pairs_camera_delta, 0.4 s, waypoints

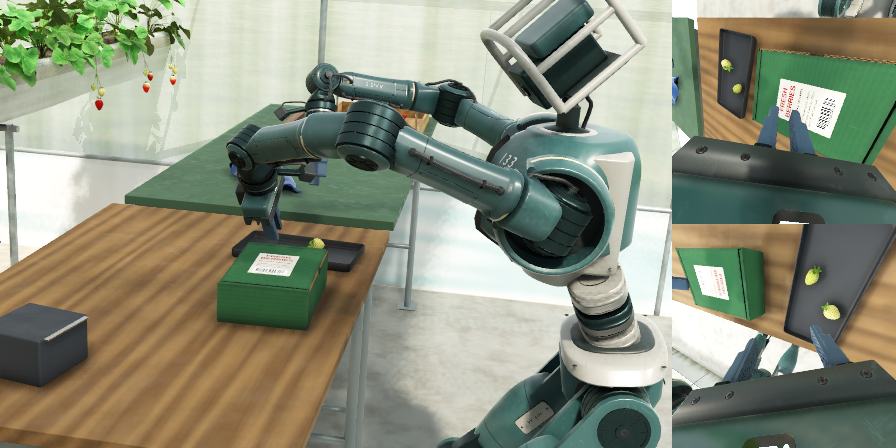R -38 -102 1978, -5 98 -18, -19 17 97, 72. L -113 9 1726, 14 65 74, -19 75 -63, 16. Base. Camera 643, 5 -96 -28

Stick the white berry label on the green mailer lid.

R: position x=+0 y=+0 z=+0 | L: position x=+7 y=+29 z=+55 rotation rx=-2.1 ry=-0.3 rz=+4.9 | base forward=+0 left=+0 turn_left=+0.0
